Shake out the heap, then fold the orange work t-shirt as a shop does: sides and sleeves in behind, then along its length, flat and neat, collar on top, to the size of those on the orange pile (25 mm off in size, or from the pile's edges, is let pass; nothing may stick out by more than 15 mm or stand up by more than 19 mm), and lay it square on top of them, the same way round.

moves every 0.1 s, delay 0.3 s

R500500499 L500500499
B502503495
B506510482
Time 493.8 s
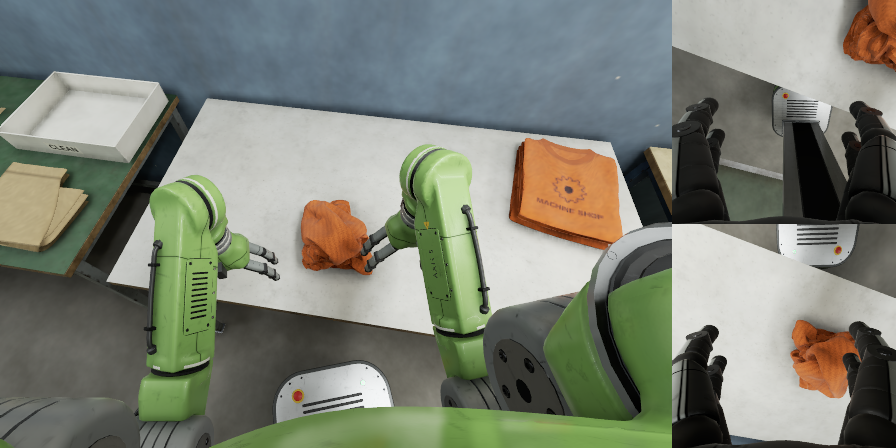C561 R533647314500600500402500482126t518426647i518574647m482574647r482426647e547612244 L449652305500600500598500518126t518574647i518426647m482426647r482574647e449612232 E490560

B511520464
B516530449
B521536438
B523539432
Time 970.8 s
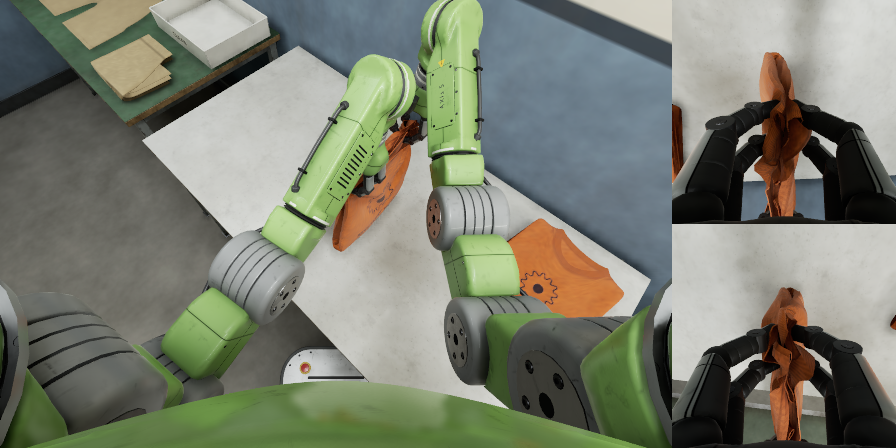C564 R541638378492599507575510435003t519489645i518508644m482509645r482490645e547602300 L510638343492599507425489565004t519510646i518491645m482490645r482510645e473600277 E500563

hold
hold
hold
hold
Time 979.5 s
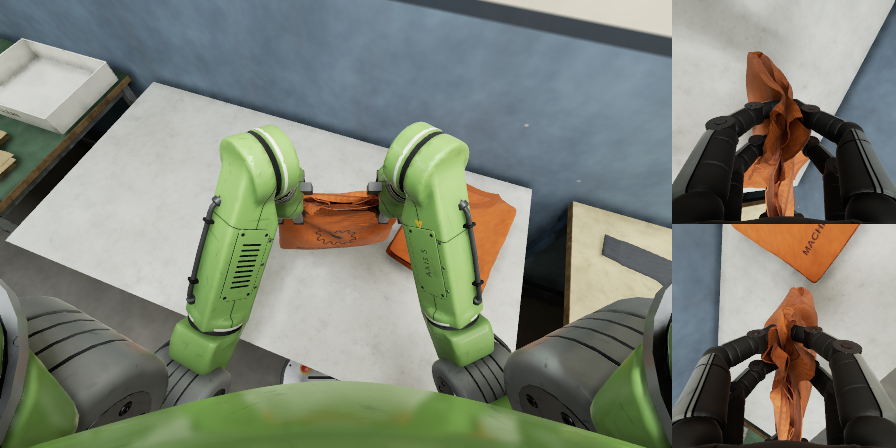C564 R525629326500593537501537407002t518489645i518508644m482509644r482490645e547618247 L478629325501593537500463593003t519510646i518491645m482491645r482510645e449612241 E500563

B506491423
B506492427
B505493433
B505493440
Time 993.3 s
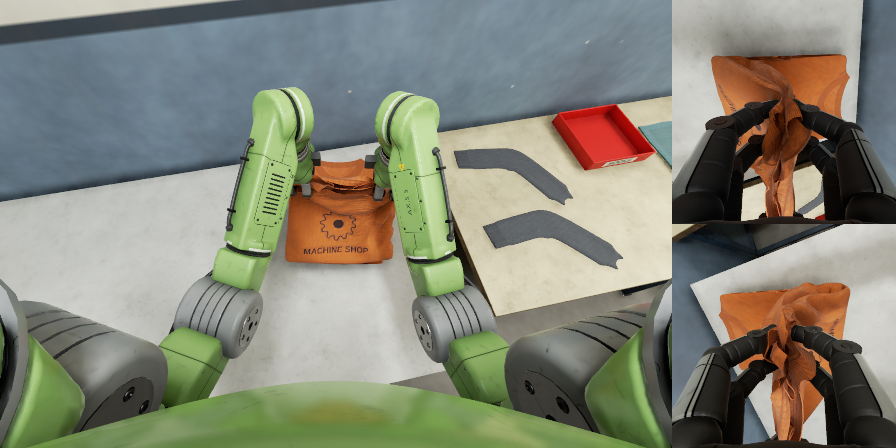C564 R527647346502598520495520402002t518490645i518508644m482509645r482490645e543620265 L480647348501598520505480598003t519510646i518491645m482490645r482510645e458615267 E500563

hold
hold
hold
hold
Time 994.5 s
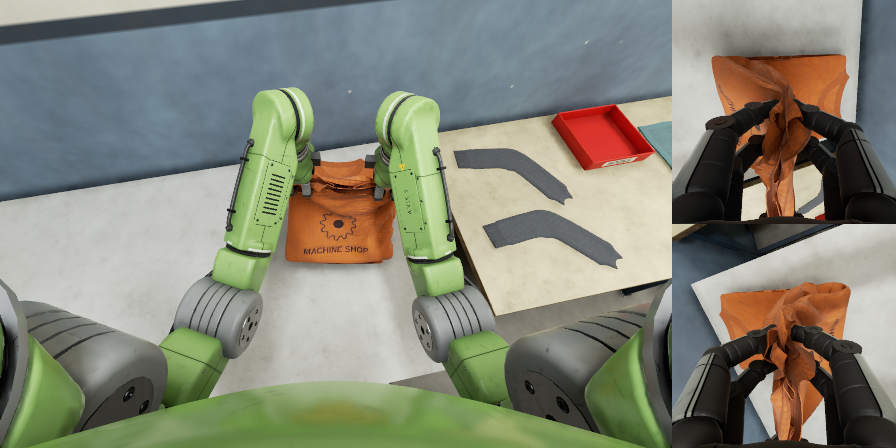C564 R527647347501598520495520402002t518490645i518508644m482509645r482490645e543620267 L480647349501598520505480598003t519510646i518491645m482490645r482510645e458615269 E500563

R500499512499500500500 L499500512499500501500
R500499512498499501500 L499499511498500501500
R500500512 L499499510
R500499508 L499499506
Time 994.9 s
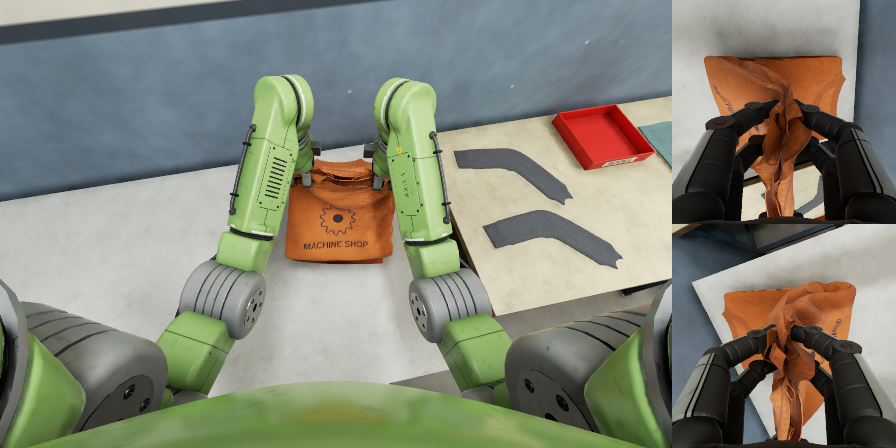C564 R526647353501598518496518402002t518490645i518508644m482509645r482490645e542618273 L480647355501598518504482598003t519510646i518491645m482490645r482510645e459613274 E500563

hold
L500499499
hold
hold
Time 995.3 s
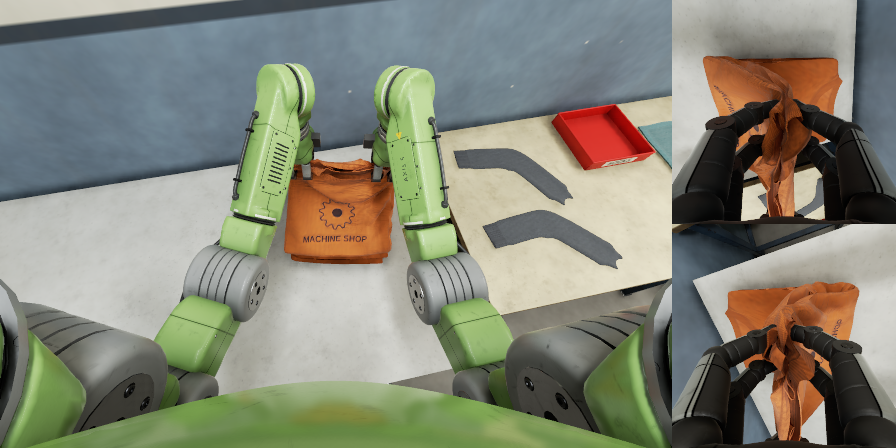C564 R526647358500599516497516401002t518490645i518508644m482509645r482490645e541616278 L479647359500599516504484599003t519510646i518491645m482490645r482510645e460611279 E500563

hold
R500500499
R500501499 L500500499
hold
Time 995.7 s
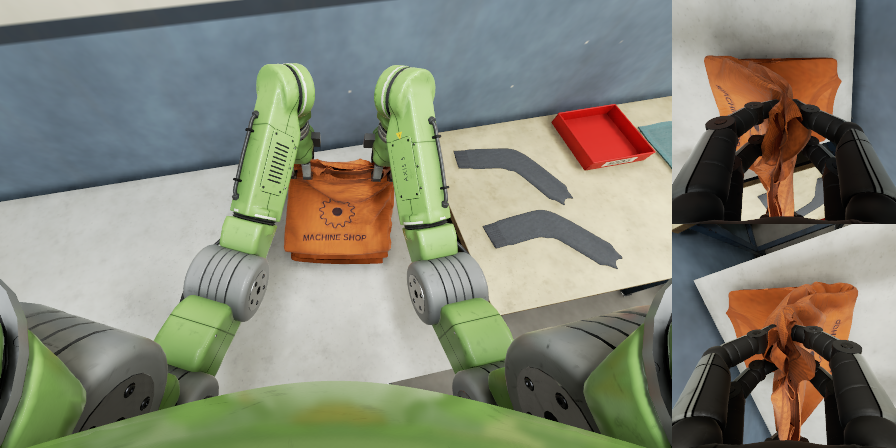C564 R526647358500599516497516401002t518490645i518508644m482509645r482490645e541616278 L479647359500599516504484599003t519510646i518491645m482490645r482510645e460611279 E500563

hold
hold
hold
hold
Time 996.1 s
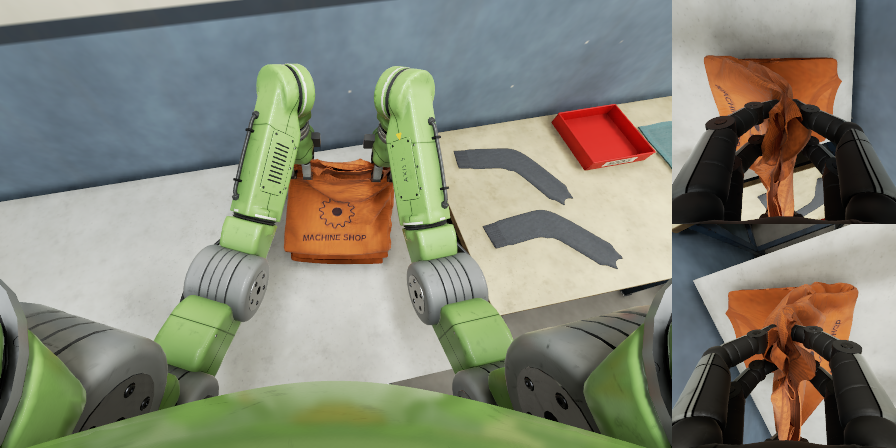C564 R526648358500599516497516401002t518490645i518508644m482509645r482490645e541617278 L479648359500599516504484599003t519510646i518491645m482490645r482510645e460611279 E500563

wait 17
R499506504499500500500 L500506503499499500500
R499512509498499500500 L499513508498499500500
R499516513497499500500 L499517511497499500500
R499516513498499500500 L499516511498499500500
R499516513498499500500 L499516510498499500500
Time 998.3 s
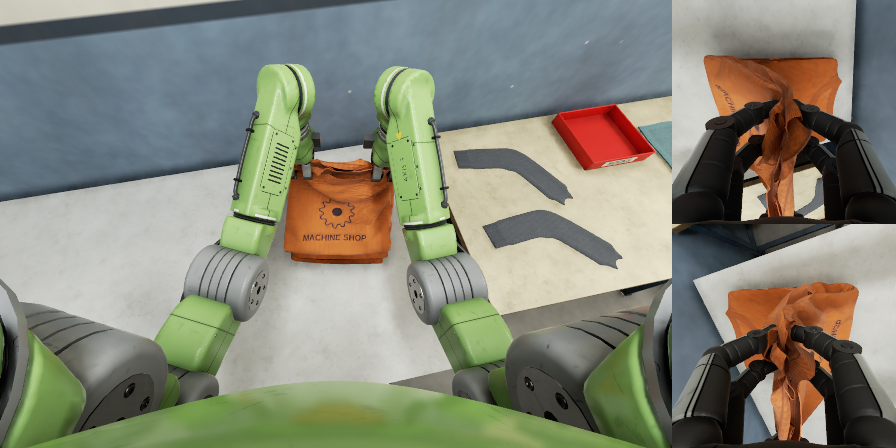C564 R526649358500599515497515401002t518490645i518508644m482509645r482490645e541617279 L479648360500599516503484599003t519510646i518491645m482490645r482510645e460611280 E500563

R500515511498499500500 L498515509498499500500
R500515511498499500500 L499514509498499500500i500522489
R499515511499499500500 L499515509498499500500
R499516511499499500500 L499516510498499500500
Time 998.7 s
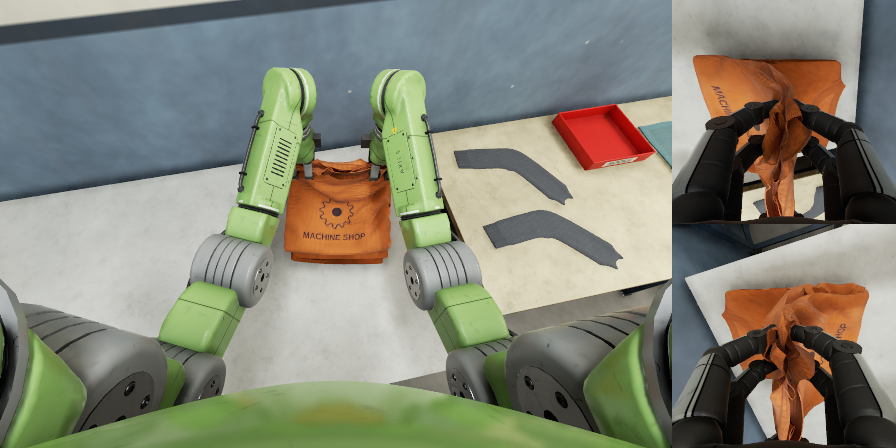C564 R526656364500599511498511401002t518490645i518508644m482509645r482490645e540617284 L479656364500599511502489599003t519510646i518491645m482490645r482510645e461612284 E500563

R499516511498499500500 L499517510498499500500t499485493
R499517511498499500500 L499517510
R499516511498499500500 L499517509499499500500
R499517511498499500500 L499516509498499499500
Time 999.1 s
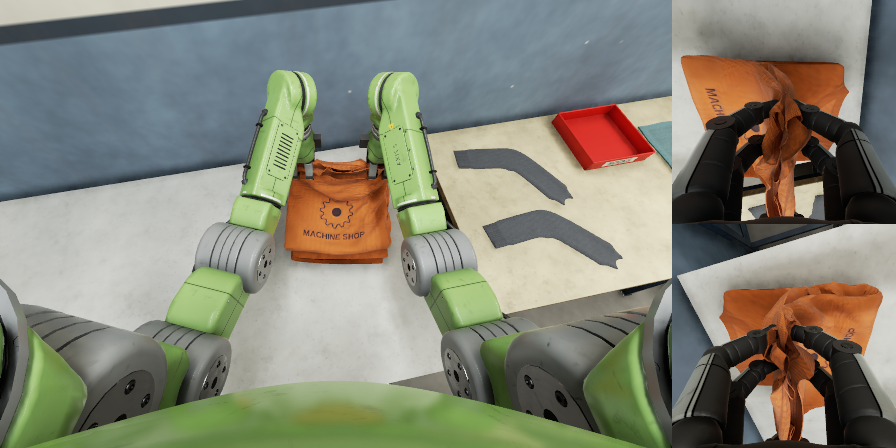C564 R526663369500600508500508400002t518490645i518508644m482509645r482490645e540617290 L479663369500600508500492600003t519510646i518491645m482490645r482510645e461612290 E500563

R499516511498499500500r500521490 L499516509498499499500
R499516510 L499516510498499500500
R500515510499499500500 L499515509498499500500
R500510506499500500500 L499509505
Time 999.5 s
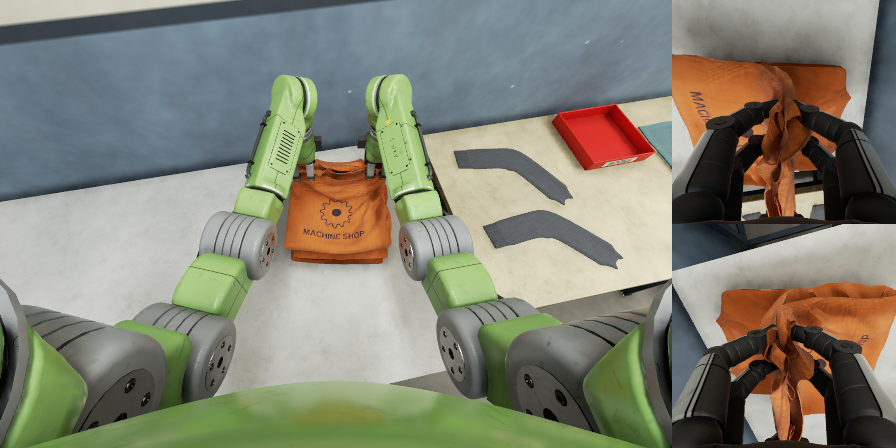C564 R525670374500600504502504400002t518490645i518508644m482510645r482490645e539616295 L478670373500600504499496600003t519509646i518490645m482490645r482510645e462612295 E500563

hold
L500499498
hold
hold
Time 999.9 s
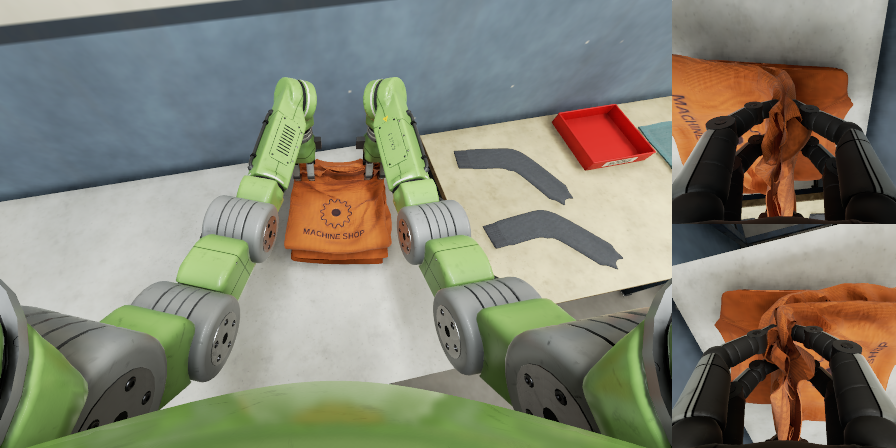C564 R525677378500600502503502400002t518490645i518508644m482510645r482490645e538613300 L478677377500600501497499600003t519509646i518490646m482490645r482510645e462610300 E500563

hold
hold
hold
hold
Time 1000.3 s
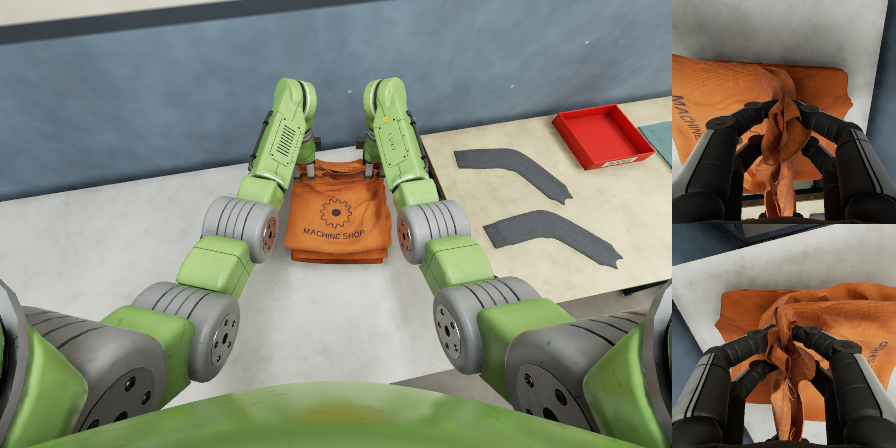C564 R525677378500600502502502400002t518490645i518508644m482510645r482490645e538614301 L478676377500600502497498600003t519509646i518490646m482490645r482510645e462610300 E500563

R500498498e500502503 L500498498e500502502
Re500505503 Le500505502
Re500508504 Le501507503
Re499509504 Le501508503
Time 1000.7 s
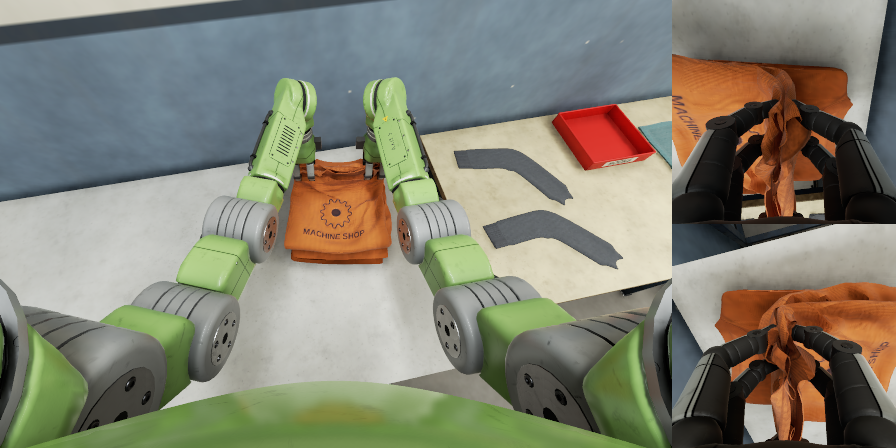C564 R525677378500600502502502400002t518490645i518508644m482510645r482490645e538614300 L478677377500600502497498600003t519509646i518490646m482490645r482510645e462610300 E500563

R500498499e499508504 Le501508503
Re499506504 Le501506503
Re500504504 Le501504503
Re500503504 Le501503503
